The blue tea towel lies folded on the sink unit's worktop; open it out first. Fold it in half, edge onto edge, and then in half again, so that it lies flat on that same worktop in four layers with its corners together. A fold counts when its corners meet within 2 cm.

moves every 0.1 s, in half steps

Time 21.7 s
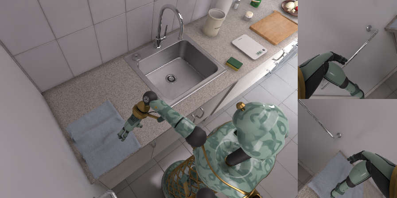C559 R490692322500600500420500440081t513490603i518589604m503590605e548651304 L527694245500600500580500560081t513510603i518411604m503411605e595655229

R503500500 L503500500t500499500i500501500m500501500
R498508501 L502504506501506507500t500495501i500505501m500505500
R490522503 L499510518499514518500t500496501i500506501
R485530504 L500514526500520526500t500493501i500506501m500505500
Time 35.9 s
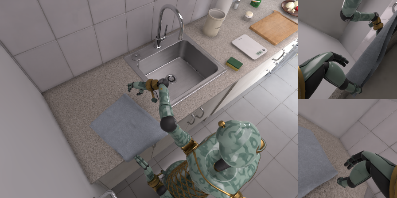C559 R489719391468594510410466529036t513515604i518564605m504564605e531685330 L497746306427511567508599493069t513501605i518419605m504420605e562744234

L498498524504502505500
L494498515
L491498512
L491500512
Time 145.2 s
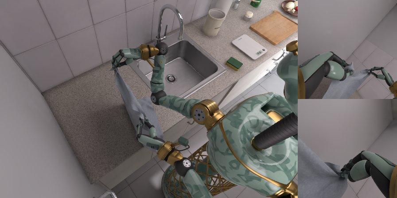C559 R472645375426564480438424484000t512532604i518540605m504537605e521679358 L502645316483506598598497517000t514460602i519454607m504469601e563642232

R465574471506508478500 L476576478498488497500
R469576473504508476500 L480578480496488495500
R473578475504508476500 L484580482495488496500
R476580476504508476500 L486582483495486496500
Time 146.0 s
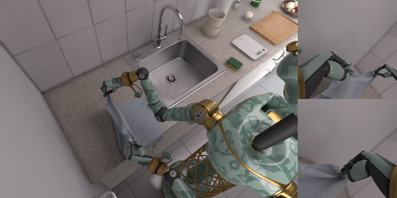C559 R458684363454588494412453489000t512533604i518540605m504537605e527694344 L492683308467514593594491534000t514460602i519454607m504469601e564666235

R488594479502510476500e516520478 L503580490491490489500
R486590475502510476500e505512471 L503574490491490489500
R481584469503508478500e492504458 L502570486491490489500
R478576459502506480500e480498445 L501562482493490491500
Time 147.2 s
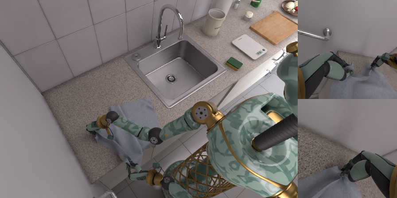C559 R440733334495600500400495501000t512533604i518540605m504538605e517688317 L488721296454534582581478554000t514460602i519454607m504469601e567679243

hold
hold
R508498501
hold
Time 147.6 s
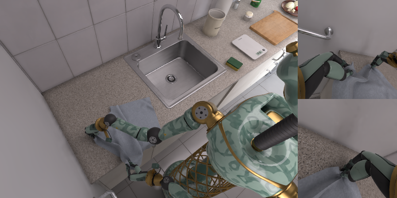C559 R440734333495600500400495501000t512533604i518540605m504538605e517687317 L488722296453535581581479555000t514460602i519454607m504469601e567679243

hold
L504496499
L504494502
hold
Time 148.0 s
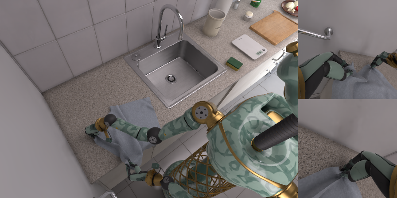C559 R439734333495600500400495501000t512533604i518540605m504538605e517687317 L487721296453535581581479555000t514460602i519454607m504469601e567679244

hold
hold
R507506499499500498500
R506512501t504529484i497481489m501493494
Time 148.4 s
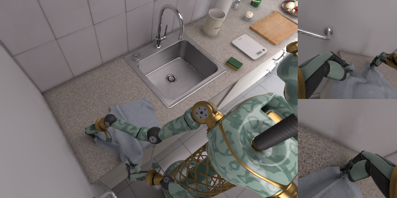C559 R440736333496600500400496501000t512533604i518540605m504538605e517687317 L488721296453535581581479555000t514460602i519454607m504469601e567678244

R504508499t502509495i499501499m500508499
Rt500488500i500518500m500522500
Rt500481501i500522500m500524501
Rt501477501i499523499m501520500
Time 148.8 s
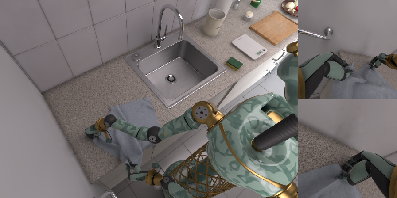C559 R439736333496600500400496501022t512524604i518557605m503558605e517687318 L487721296453535581581479555000t514460602i519454607m504469601e567679244

Rt500484501i500511500m500510500
Rt500489500i500503500m500503500
Rt500493500
hold
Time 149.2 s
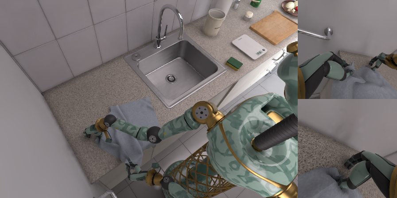C559 R440736333496600500400496501040t512511604i518564605m503564605e517687318 L488721296453535581581479555000t514460602i519454607m504469601e567679244

Rt501497500
Rt501499500
Rt501501500
R508494501t500501501
R516474508t500502501
R525454516t500503501
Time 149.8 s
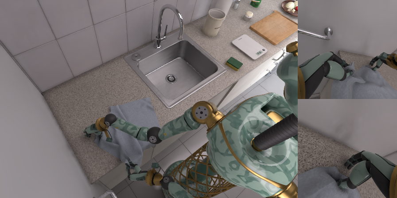C559 R440734333496600500400496501040t513511604i518564605m503564605e517687316 L487721296453535581581479555000t514460602i519454607m504469601e567679244

R537448525500490500500t500503500
R547450534502478499500t500503500e505510516
R559454543502470499500e505514529
R567460550499468498500e505514536
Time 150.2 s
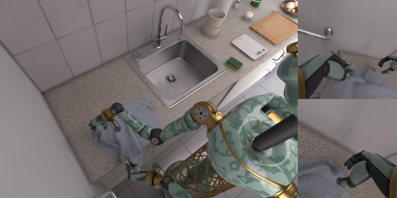C559 R450724340496600500401496487037t513514605i518564605m503564605e520690317 L488721296453535581581479555000t514460602i519454607m504469601e567679244

R573470552499466498500e506514543
R577478554500466497500e507512548
R583484554502466499500e511512553
R585492553500466500500e515512555
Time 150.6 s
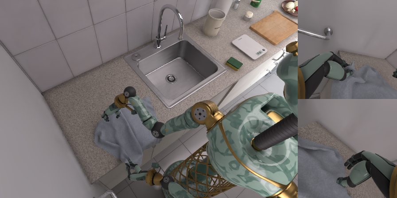C559 R466718352497600499407497463036t513515605i518564605m503564605e522694327 L487721296453535581581479555000t514460602i519454607m504469601e567679243

R586498552499464498500e517510558
R585502550500464497500e528512565
R578506548502468499500e557518583
R574508543500470500500e574516592
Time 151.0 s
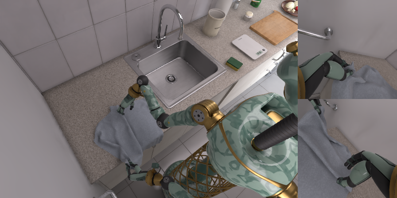C559 R483719363497600499420497440036t513515605i518564605m503564605e531698341 L487721296453535581581479555000t514460602i519454607m504469601e567679243

R574512539499470498500e574506582
R571516539499472498500e564496566
R568518536500474500500e557490554
R566520532500474500500e554488547
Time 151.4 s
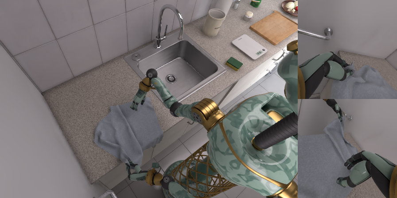C559 R498722372498600498434497425036t513515605i518564605m503564605e546698355 L488721296453535581581479555000t514460602i519454607m504469601e567679243

R565522531500476500500e552484543
R561524529500478500500e549478540
R542518521500484500500e532482528
R519506508
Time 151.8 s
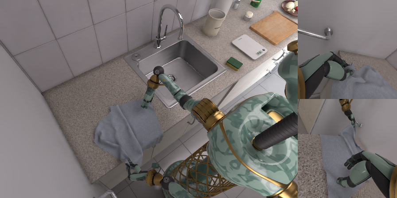C559 R510727378498600497447496415036t513515605i518564605m503564605e557695363 L488721296453535581581479555000t514460602i519454607m504469601e567679244

R506500501502498499500
hold
hold
hold
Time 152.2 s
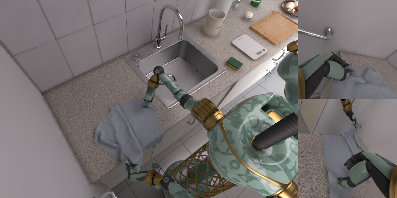C559 R510727378499600498448497415036t513515605i518564605m503564605e557695363 L487721296453535581581478555000t514460602i519454607m504469601e567679243

hold
R502500499
hold
hold
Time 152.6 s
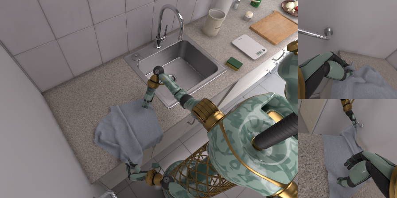C559 R510727378499600497448497415036t513515605i518564605m503564605e557695363 L488721296453535581581479555000t514460602i519454607m504469601e567679243

hold
R503514498
R504536499
R504542499
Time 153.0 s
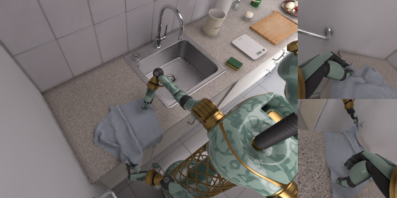C559 R510732378499600497448497415036t513515605i518564605m503564605e557695362 L488721296453535581581479555000t514460602i519454607m504469601e567679243

R504534499
R504520499
R503512500
R502508499
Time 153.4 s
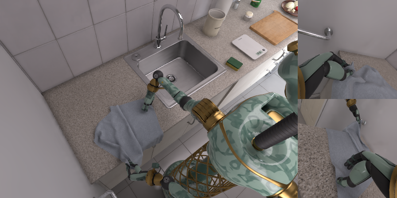C559 R510736378499600498448497415036t513515605i518564605m503564605e557696362 L488721296453535581581479555000t514460602i519454607m504469601e567679243

R503508498t499500500
hold
hold
Rt500501500i500499500m500498500
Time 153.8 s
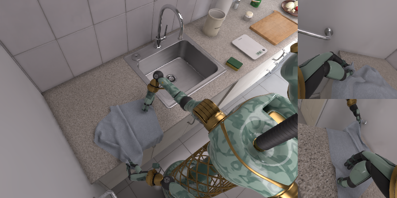C559 R510736378499600498448498415036t513515604i518564605m503564605e556696362 L488721296453535581581479555000t514460602i519454607m504469601e567679244

R500504500t500510500i500491500m500490500
Rt500512500i500489500m500488500
R502502499t500506500i500495500m500497500
Rt501518495i499490497m500495498
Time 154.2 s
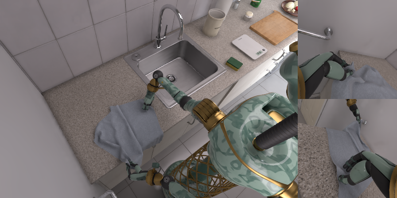C559 R510736379499600498448498415020t513522605i518555605m503555605e556696362 L488721296453535581581479555000t514460602i519454607m504469601e567679244

Rt503530487i499482493m500490496
Rt500498500i500501500m500500501
Rt499493503i500505502m500502501
R507498499t501507498i500495499m500498500
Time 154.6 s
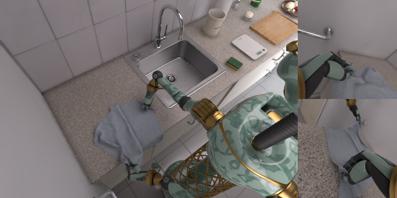C559 R510737378499600498448497415010t513530603i517552604m503552604e557696361 L487721296453535581580479555000t514460602i519454607m504469601e567679244

R507502499t503524488i499483493m501492496
R504504499t504528485i499480491m501489495
R502504499t503520490i500485494m500492497
R502506499t502515493i500489496m500496499
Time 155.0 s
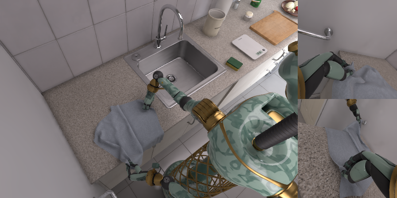C559 R510737378498600497448497415000t515535602i519547603m504548603e557696361 L488721296453535581581479555000t514460602i519454607m504469601e567679244

Rt500512495i498491497m500496499
Rt500508498i499494499m500498500
Rt500504499i500496499m500499500
R500504500t500501500i500498500
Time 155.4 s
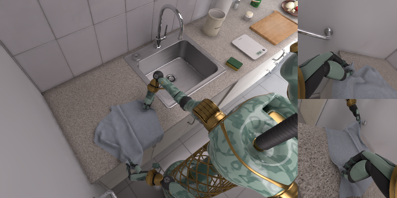C559 R510737378499600497448497415000t514535602i518547604m503548604e556696362 L488721296453535581581479555000t514460602i519454607m504469601e567679244

Rt499500500i500499500m500500501
Rt499499501i500500501
R503504500t499498501i500501501
R503504500t499497501m500501501
R503504500t499498501
R503502500
Rt499498501
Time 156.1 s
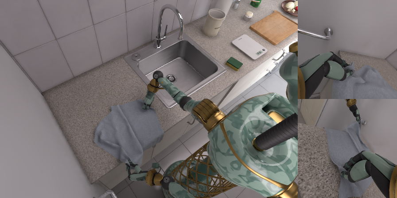C559 R510737378499600497448497415001t513533603i518547605m504547605e556696362 L488721296453535581581479555000t514460602i519454607m504469601e567679244

hold
hold
R503500500
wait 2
R503500498
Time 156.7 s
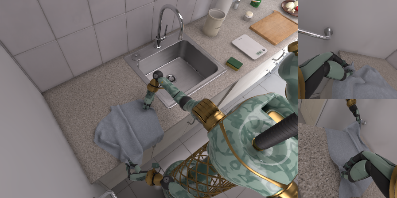C559 R510737378499600497448497415002t513533604i518547605m504548605e556696362 L488721296453535581581479555000t514460602i519454607m504469601e567679244

R504498499
hold
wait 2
R503500498
R503502498t500496500i500503500m500503500
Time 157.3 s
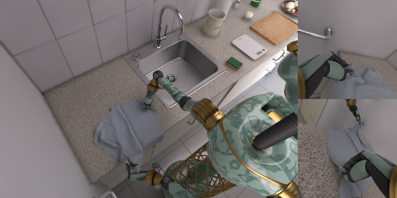C559 R510737379499600498448497415003t513532604i518548605m504548605e557696361 L488721296453535581581479555000t514460602i519454607m504469601e567679243

R503504498t500489501i500510501m500510501
R503504498t500484500i500516500m500515500e501494507
R502504499t500483501i500515500m500515500
Rt500484501i500513500m500512500
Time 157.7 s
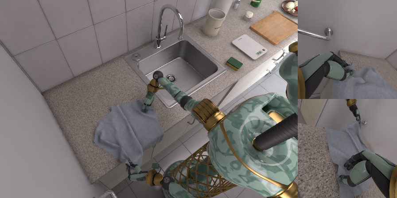C559 R510737378499600498448497415029t513521604i518563605m504563605e557696362 L488721296453535581581479555000t514460602i519454607m504469601e567679244

Rt500487500i500506500m500507500
Rt500488500i500501500m500501500
Rt501490500
Rt501492500i500498500m500498500
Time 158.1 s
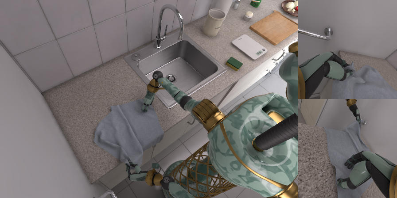C559 R510737378499600498448497415041t513512604i518566605m503566605e557695362 L488721296453535581581479555000t514460602i519454607m504469601e567679244

Rt501495501i500499500m500499500
Rt500507500i500496500m500498500
Rt501517498i500491499m500496499
Rt502525495i500486497m500493498
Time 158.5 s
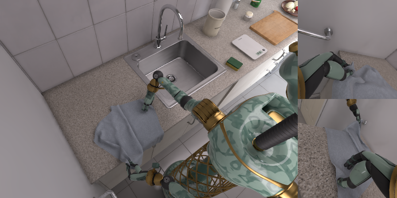C559 R510737379499600498448498415030t513519603i518559605m504563605e557695362 L488721296453535581581479555000t514460602i519454607m504469601e567679244

Rt502521496
Rt501508499i500495499m500495500
Rt499498502i500501501m500498501
Rt499494503i500503502
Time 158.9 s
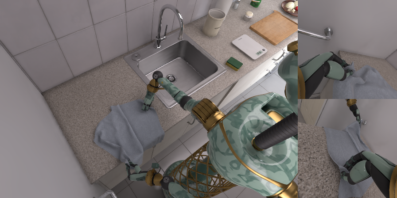C559 R510737378499600498448497415011t514531602i518552603m504557604e557696362 L487721296453535581580479555000t514460602i519454607m504469601e567679244

Rt499494502m500499501
R506502501
hold
R504494499t499496501
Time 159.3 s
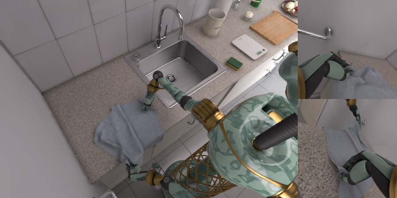C559 R510737378499600497448497415014t513528603i518554604m504557605e557696362 L488721296453535581581479555000t514460602i519454607m504469601e567679244

R503484500e502494509
R496470495t500497501i500501500e504490515
R489456489t500490501i500508501m500506501e502486516
R471452479t500488501i500510501m500508501e490482520
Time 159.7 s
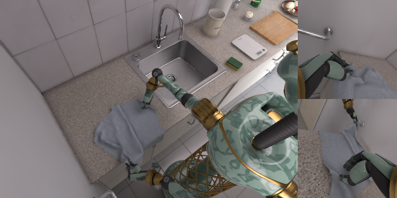C559 R508729377499600498448498415024t513521604i518558605m504559605e559694364 L488721296453535581581479555000t514460602i519454607m504469601e567679243

R455456472e478476524
R463472478t500495500m500504500e481482518
R485490491
hold
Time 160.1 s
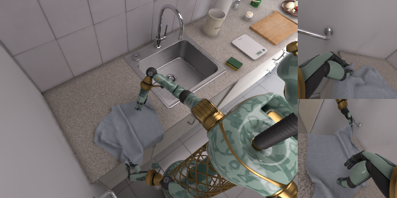C559 R501725373499600498448498415037t513514604i518564606m504564605e556691368 L487721296453535581580478555000t514460602i519454607m504469601e567679243

hold
hold
hold
R522506508500486500500e501486512
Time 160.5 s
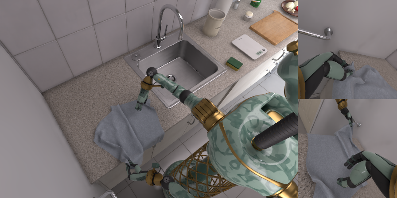C559 R501725374499600497448497415037t513514604i518564606m504565605e556691367 L488721296453535581581479555000t514460602i519454607m504469601e567679243

R539516520500472500500e507474522
R541520524500468500500e502476522
R536522520501470502500e494484515
R527524512501482502500
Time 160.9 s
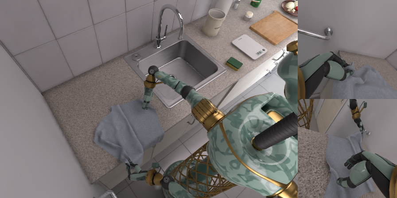C559 R509730379499600497469497405037t513514604i518564606m504565605e558687371 L488721296453535581581479555000t514460602i519454607m504469601e567679243

R516528505500494500500
R508530501
R504528499
R504518499
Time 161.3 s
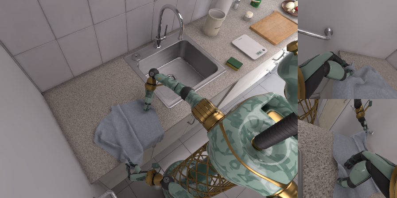C559 R510736379499600497470497405037t513514604i518564606m504565605e557688370 L488721296453535581580479555000t514460602i519454607m504469601e567679243

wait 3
R503500498
hold
R503502498
hold
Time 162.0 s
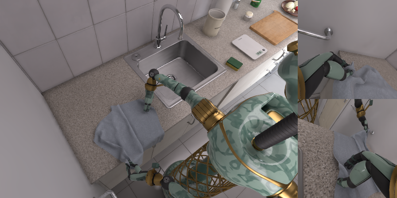C559 R511736379499600497470497405037t513514604i518564606m504565605e557688370 L488721296453535581581479555000t514460602i519454607m504469601e567679243

Rt500499501
hold
hold
R503502500t500491500i500508500m500508500
R505504504t500484499i500512500m500512500
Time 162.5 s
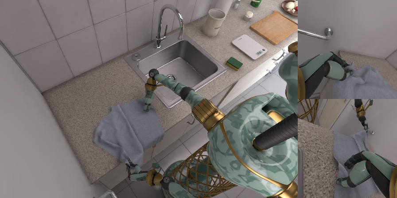C559 R511736379499600498470497405040t513514605i518566606m503566605e557688370 L488721296453535581581479555000t514460602i519454607m504469601e567679244

R505504506t500482499
R505504506t501484499
R505504506t501489499
R506502505t501494499
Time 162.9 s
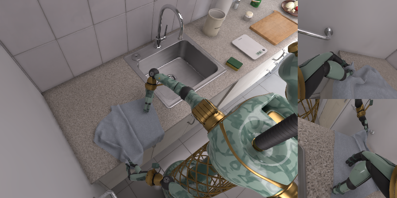C559 R511737381499600498470497405068t513495604i518576606m503576605e556687371 L488721296453535581581479555000t514460602i519454607m504469601e567679244

R506502505t500508501i500496500m500497500
R506502505t501524501i500488500m500493499
R505504504t502537498i499480499m500488499
R505504504t502535496i499482498m500489498
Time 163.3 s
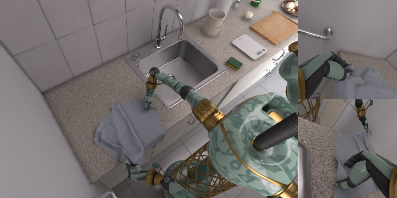C559 R512736382499600498470498405037t512515605i517561605m503568605e556687371 L488721296453535581581479555000t514460602i519454607m504469601e567679244

Rt501493499i500511499m500507500
R502504499t500477500i501518500
Rt499468500i501520500
Rt500474498
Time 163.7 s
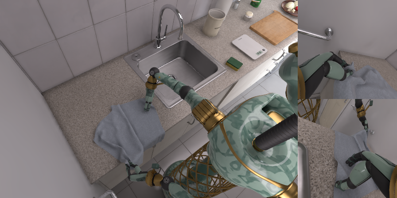C559 R511736382499600498471498404056t513507605i518575605m503576605e556687371 L488721295453535581580478555000t514460602i519454607m504469601e567679244

R504504502t500481497i500502500
R504504502
Rt500496499
Rt500501500
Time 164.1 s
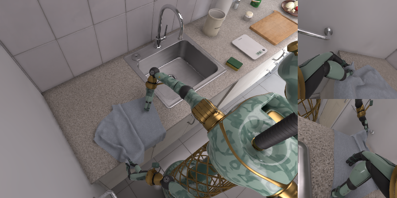C559 R512737383499600497470497405074t512490602i518577605m504577605e556687371 L488721296453535581581479555000t514460602i519454607m504469601e567679244

Rt500504501m500499501
Rt501506501
Rt501507501
Rt501508501
Rt501508501
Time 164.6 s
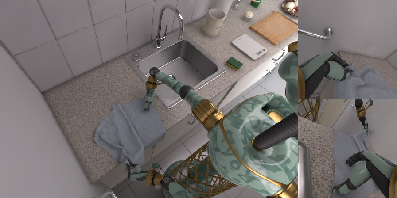C559 R512737382499600497470497405068t513496603i518577605m503577605e556687371 L488721296453535581581479555000t514460602i519454607m504469601e567679244

R503502498t500507500
R499494496t500509500i500493500m500494500
R491476489t500515501i500487500m500488500
R480458480498502501500m500488500
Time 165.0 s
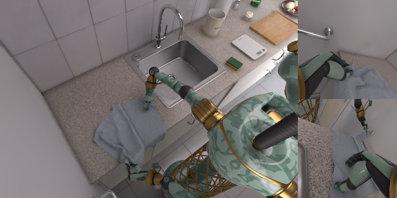C559 R510735382499600498470497405052t513506604i518571605m503571606e556687371 L487721296453535581580479555000t514460602i519454607m504469601e567679244

R471450472498512501500t500512500i500494500m500497499
R460452465498522501500t500499500i500499500m500499500
R450458458498528501500t500501500i500497500m500497500e482506494
R439462454498530501500t501515497i500487498m500491499e475504491
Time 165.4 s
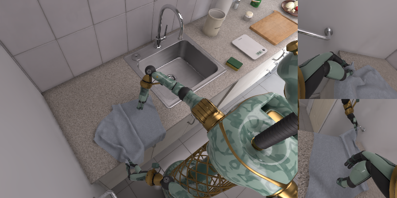C559 R501725375499600497457497410039t513513604i518565605m503566605e554688370 L488721296453535581581479555000t514460602i519454607m504469601e567679243

R434468448498530501500t500501500i500499500m500499500e467506487
R430476446498530501500m500501500e462508484
R429482444498530501500t499493501e461508482
R430488443498532501500e458508479
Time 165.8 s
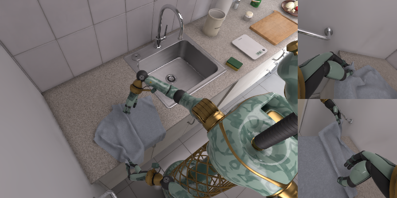C559 R487719365498600497440497420033t513517604i518562605m503563605e547690367 L487721296453535581580479555000t514460602i519454607m504469601e567679243

R430496440498532501500e459508476
R430500440500532503500e456506473
R433504443501532502500e455504469
R437510445501530502500e453508456
